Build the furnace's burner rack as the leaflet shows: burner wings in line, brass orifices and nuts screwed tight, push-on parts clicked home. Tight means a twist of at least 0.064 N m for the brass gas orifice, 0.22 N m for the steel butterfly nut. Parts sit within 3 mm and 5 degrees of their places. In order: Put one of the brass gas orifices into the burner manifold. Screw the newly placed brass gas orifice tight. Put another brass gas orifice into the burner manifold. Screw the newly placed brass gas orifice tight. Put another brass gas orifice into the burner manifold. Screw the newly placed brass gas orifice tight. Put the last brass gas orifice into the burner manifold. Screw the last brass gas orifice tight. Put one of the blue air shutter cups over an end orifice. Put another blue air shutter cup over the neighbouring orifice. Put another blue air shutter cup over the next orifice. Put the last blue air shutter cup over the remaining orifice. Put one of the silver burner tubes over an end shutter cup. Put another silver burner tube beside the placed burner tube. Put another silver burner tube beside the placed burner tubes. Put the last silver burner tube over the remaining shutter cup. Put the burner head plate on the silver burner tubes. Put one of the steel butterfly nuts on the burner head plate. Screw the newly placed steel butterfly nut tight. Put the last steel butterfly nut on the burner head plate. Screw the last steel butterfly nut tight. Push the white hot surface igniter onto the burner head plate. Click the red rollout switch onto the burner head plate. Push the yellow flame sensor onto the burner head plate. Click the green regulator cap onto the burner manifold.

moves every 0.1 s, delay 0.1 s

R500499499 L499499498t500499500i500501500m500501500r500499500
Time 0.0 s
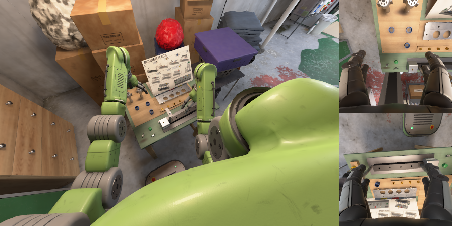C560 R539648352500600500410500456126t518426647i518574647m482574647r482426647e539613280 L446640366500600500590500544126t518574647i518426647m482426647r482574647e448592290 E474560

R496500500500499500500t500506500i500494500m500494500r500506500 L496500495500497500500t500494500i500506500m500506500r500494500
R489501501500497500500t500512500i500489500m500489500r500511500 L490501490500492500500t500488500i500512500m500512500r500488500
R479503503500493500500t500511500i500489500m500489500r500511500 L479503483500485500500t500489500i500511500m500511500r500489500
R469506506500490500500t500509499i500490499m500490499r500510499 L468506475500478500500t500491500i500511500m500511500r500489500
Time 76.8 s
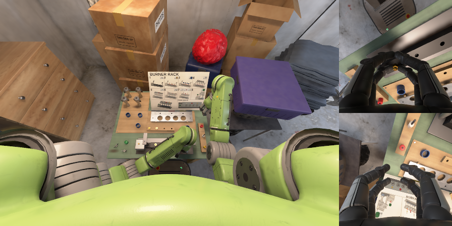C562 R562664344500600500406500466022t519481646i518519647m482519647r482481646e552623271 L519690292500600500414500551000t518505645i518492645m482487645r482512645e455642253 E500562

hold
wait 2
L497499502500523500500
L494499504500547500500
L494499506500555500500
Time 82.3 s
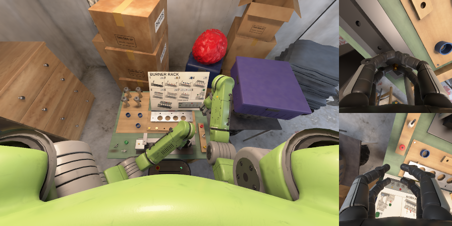C562 R562664344500600500406500466022t519481646i518519647m482519647r482481646e552623271 L519690300500600500576500564000t518505645i518493645m482487645r482512645e457638256 E500562

hold
hold
hold
L499499499500500500500
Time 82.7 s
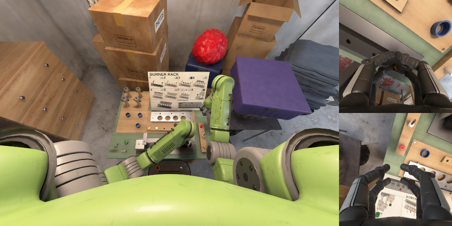C562 R562664344500600500406500466022t519481646i518519647m482519647r482481646e552623271 L520690300500600500587500549000t518505645i518493645m482487645r482512645e457638256 E500562

Li500504499m500510496r500490496
L499498499500499500500t500499500i500501500m500504499r500496499
L499497498500495500500t500501500i500499500m500499500r500501500
L496496496500476500500t500501500m500499500r500501500
L494496494500457500500t500502500i500498500m500498500r500501500
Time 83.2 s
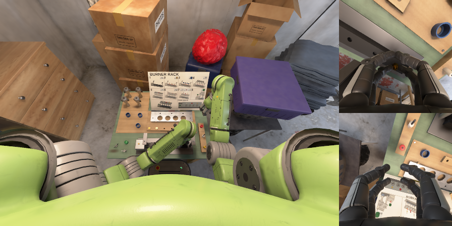C562 R562664344500600500406500466022t519481646i518519647m482519647r482481646e552623271 L519689300500600500578500563000t518506645i518491646m482486645r482514645e457638256 E500562

L495498493500449500500t500503500i500497500m500497500r500502500
L496499492500447500500t500508500i500493500m500494500r500506500
L497499492500447500500t500509501i500493501r500507501
L499500491500447500500t500508501i500494501m500498501r500505501
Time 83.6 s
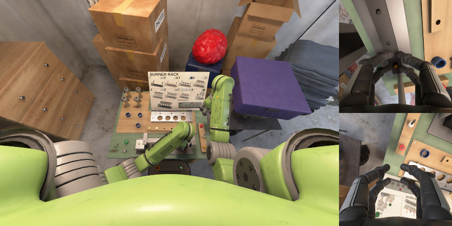C562 R562664344500600500406500466022t519481646i518519647m482519647r482481646e552623271 L517688297500600500510500600012t518514646i518486646m482481645r482519646e455640254 E500562

L501500491500447500500m500501501r500501501
L502500491500446500500m500501501r500498501
L504500492500447500500i500499500r500498500
L505500494500450500500i500499500
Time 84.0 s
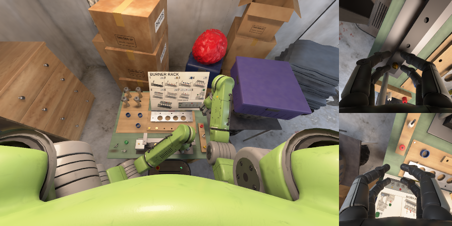C562 R562664344500600500406500466022t519481646i518519647m482519647r482481646e552623271 L518688293500600500435500576020t518518646i518483646m482481647r482519647e454642253 E500562

L504502496500466500500
L501504497499484500500
hold
hold
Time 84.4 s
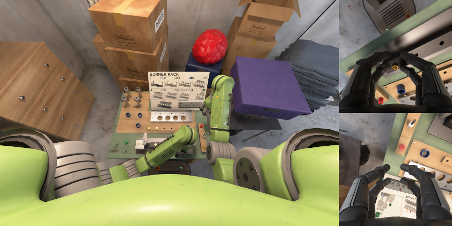C562 R562664344500600500406500466022t519481646i518519647m482519647r482481646e552623271 L519689292500600500414500551020t518518646i518482646m482481647r482518646e455642254 E500562

hold
L500500499t500485498i500511498m500514496r500487496
Lm500515495r500486495
Lt500488498i500511498m500514495r500486495
Li500508498m500514494r500486494
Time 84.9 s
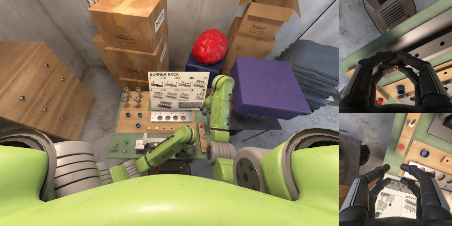C562 R562664344500600500406500466022t519481646i518519647m482519647r482481646e552623271 L520689292500600500414500551000t518505645i518490645m482487645r482513645e455642254 E500562

hold
hold
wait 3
L496500502501523500500
L494500504501546500500
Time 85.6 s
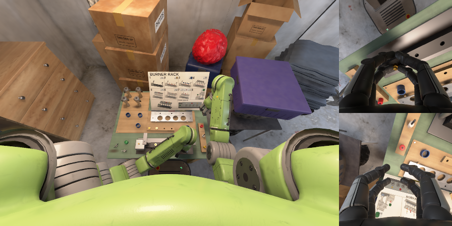C562 R562664344500600500406500466022t519481646i518519647m482519647r482481646e552623271 L519689292500600500416500555000t518505645i518492645m482488645r482513645e455642253 E500562

L494499506500554500500
L496499507500555500500
L498500508500556500500
L499500508500555500500
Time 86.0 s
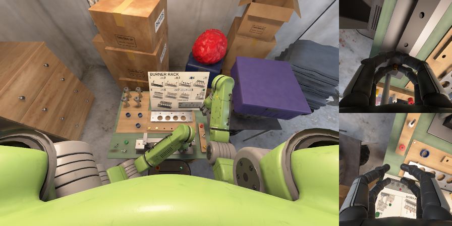C562 R562664344500600500406500466022t519481646i518519647m482519647r482481646e552623271 L518690296500600500483500599000t518505645i518492645m482488645r482512645e455641254 E500562

L501499508501555500500
L503499507501555500500
L504500506500555500500
L505500505500551500500
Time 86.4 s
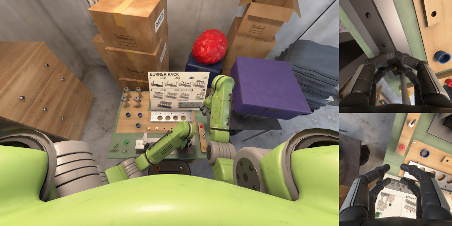C562 R562664344500600500406500466022t519481646i518519647m482519647r482481646e552623271 L518690299500600500562500579000t518505645i518492645m482488645r482512645e457639256 E500562

L503500502500532499500
hold
L500499499501501500500
hold
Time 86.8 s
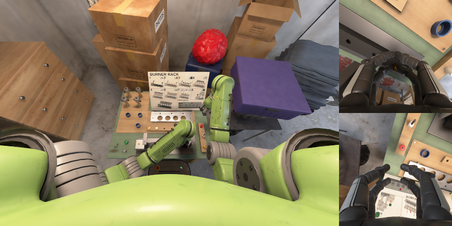C562 R562664344500600500406500466022t519481646i518519647m482519647r482481646e552623271 L520690300500600500587500549000t518505645i518492645m482488645r482512645e458638256 E500562

hold
L499499499500499500500t500498499i500504499m500510496r500490496
L499498499500495500500t500499500i500501500m500504499r500496499
L496497497500476500500t500501500i500499500m500499500r500501500
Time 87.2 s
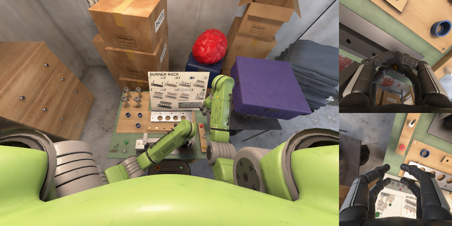C562 R562664344500600500406500466022t519481646i518519647m482519647r482481646e552623271 L520689300500600500586500550000t518505645i518492645m482487645r482513645e458638256 E500562

L494496495500457500500t500501500i500499500m500499500
L494497492500448500500t500502500i500498500m500499500r500502500
L496499492500447500500t500503500i500497500m500498500r500503500
L498500491500447500500t500508500i500494500m500494500r500506500
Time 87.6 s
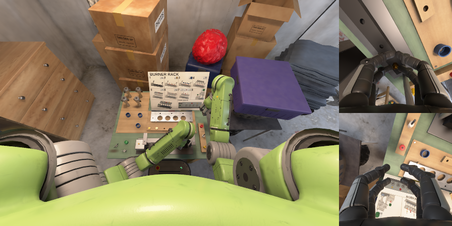C562 R562664344500600500406500466022t519481646i518519647m482519647r482481646e552623271 L518688298500600500539500592001t518507645i518490646m482486646r482514645e455640254 E500562

L499500491500447500500t500509501i500493501r500506501
L501500491500447500500t500508501i500494501m500497501r500504501
L503499492500446500500m500500501r500500501
L504499492500446500500i500498500
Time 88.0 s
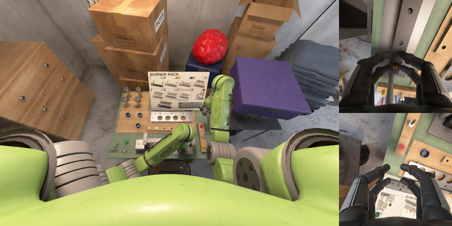C562 R562664344500600500406500466022t519481646i518519647m482519647r482481646e552623271 L518688295500600500461500592018t518517646i518483646m482481646r482520646e454641253 E500562

L504500493500450500500t500501500
L503502496500467500500i500499500
L501504498500485500500
L500503499500495500500
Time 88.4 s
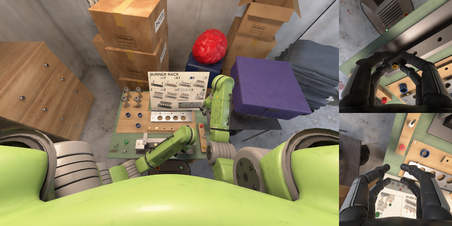C562 R562664344500600500406500466022t519481646i518519647m482519647r482481646e552623271 L519689293500600500415499553020t518518646i518482646m482482647r482519646e455643254 E500562

hold
hold
L500499499500500499500
hold
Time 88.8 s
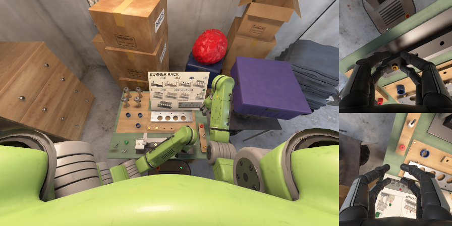C562 R562664344500600500406500466022t519481646i518519647m482519647r482481646e552623271 L520690292500600500414500551021t518518646i518482646m482482647r482519646e455643254 E500562

hold
Lt500491500i500508500m500508500r500493501
Lt500484497i500511498m500515494r500486495
Li500512497m500515494r500485494
Lt500493498i500510497m500514494r500486494
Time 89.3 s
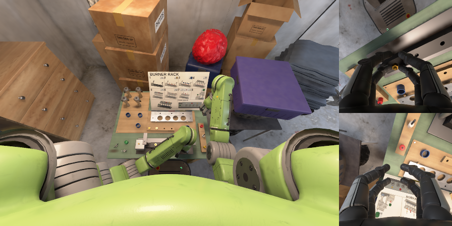C562 R562664344500600500406500466022t519481646i518519647m482519647r482481646e552623271 L520690292500600500414500551001t518507645i518490646m482487646r482513646e455643253 E500562

L499499499500500500500m500514494r500486494
hold
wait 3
L497499501500523500500
L494499504500547500500
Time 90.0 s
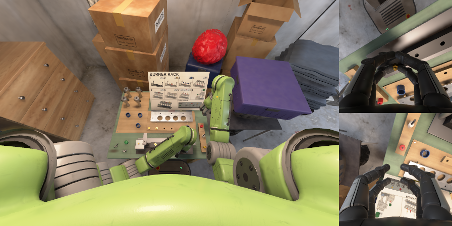C562 R562664344500600500406500466022t519481646i518519647m482519647r482481646e552623271 L519690292500600500416500555000t518505645i518493645m482487645r482512645e455642253 E500562

L494499506500554500500
L495499507501555500500
L497499507501555500500
L499499508500555500500
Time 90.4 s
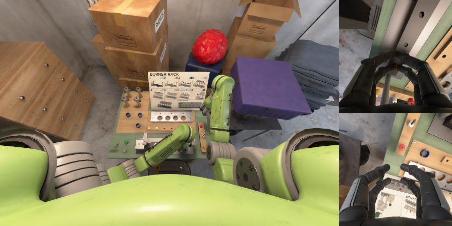C562 R562664344500600500406500466022t519481646i518519647m482519647r482481646e552623271 L517690296500600500483500599000t518505645i518493645m482487645r482512645e454641254 E500562

L501499508500555500500
L502499507500555500500
L504499506501555500500
L505499505501551499500
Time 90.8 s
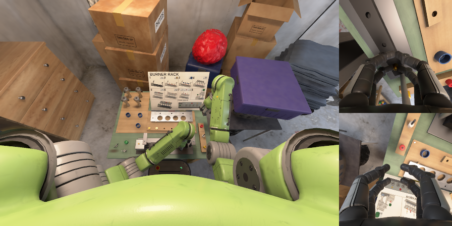C562 R562664344500600500406500466022t519481646i518519647m482519647r482481646e552623271 L518690299499600500562501579000t518505645i518493645m482487645r482512645e457639255 E500562

L503499502500532499500
hold
hold
L499499499500500500500
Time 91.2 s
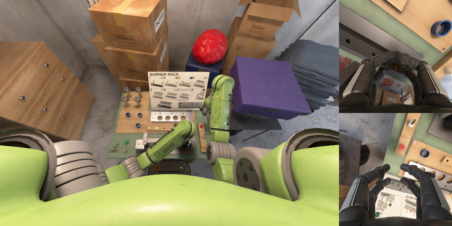C562 R562664344500600500406500466022t519481646i518519647m482519647r482481646e552623271 L520690300500600500587500549000t518505645i518493645m482487645r482512645e458638256 E500562

hold
hold
L499498499500499500500t500498499i500504498m500510496r500490496
L498497499500495500500t500499500i500501500m500504499r500496499
L496496497500476500500t500501500i500499500m500499500r500501500
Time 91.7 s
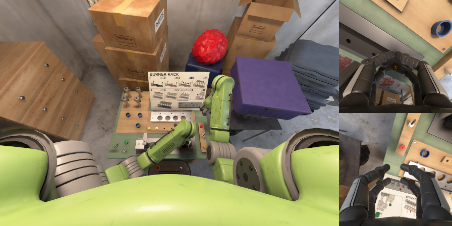C562 R562664344500600500406500466022t519481646i518519647m482519647r482481646e552623271 L519689300500600500585501552000t518505645i518492645m482487646r482513646e457638256 E500562

L494495495501457500500t500501500i500499500m500499500
L494497492500448500500t500502500i500498500m500498500r500502500
L496499491500447500500t500503500i500497500m500498500r500503500
L498500491500447500500t500509500i500493500m500494500r500507500
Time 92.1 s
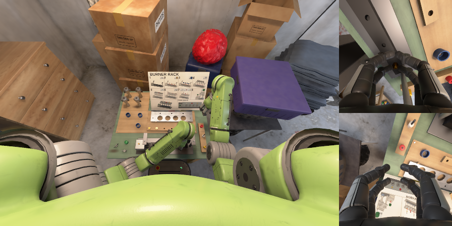C562 R562664344500600500406500466022t519481646i518519647m482519647r482481646e552623271 L518688298500600500530500595002t518508645i518490646m482485646r482515646e455640254 E500562

L499500491500447500500t500509501i500493501r500506501
L501500492500447500500t500507501i500494501m500497501r500503501
L503500492500447500500t500504501i500496501m500500501r500500501
L504500492500447500500r500498500
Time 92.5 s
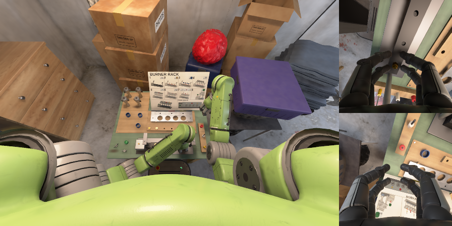C562 R562664344500600500406500466022t519481646i518519647m482519647r482481646e552623271 L518688294500600500451499587018t518517646i518483646m482481647r482520647e454642253 E500562

L504500493500450500500m500501500
L503502496500466500500r500499500
L502504498500484499500
hold
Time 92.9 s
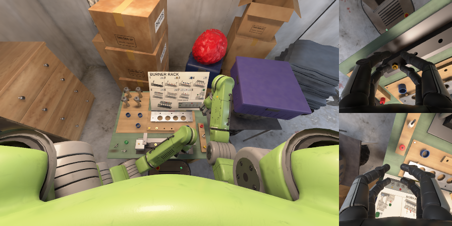C562 R562664344500600500406500466022t519481646i518519647m482519647r482481646e552623271 L520689292500600500414500552020t518518646i518482647m482481647r482518647e455643254 E500562

L499500499
hold
L499500499500500500500
Lt500491500i500508500m500509500r500492500
Lt500485497i500511497m500515494r500485494
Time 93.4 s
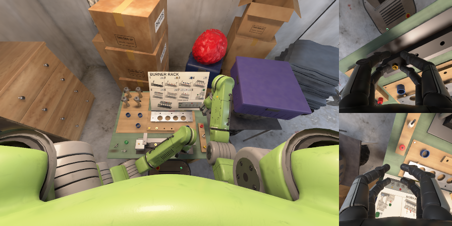C562 R562664344500600500406500466022t519481646i518519647m482519647r482481646e552623271 L520690292500600500414500551020t518518647i518482647m482482647r482518647e455643253 E500562

Li500512497m500515494r500485494
Li500510497m500515494r500486494
Lm500514493r500486493
L500498499500500500500
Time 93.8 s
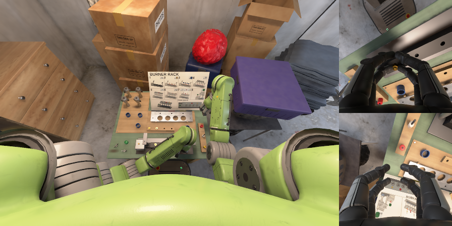C562 R562664344500600500406500466022t519481646i518519647m482519647r482481646e552623271 L519690292500600500414500551000t518505645i518493645m482487646r482512645e455643253 E500562

hold
Lt500497499m500514494
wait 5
L500497499
hold
hold
L497498501500523500500
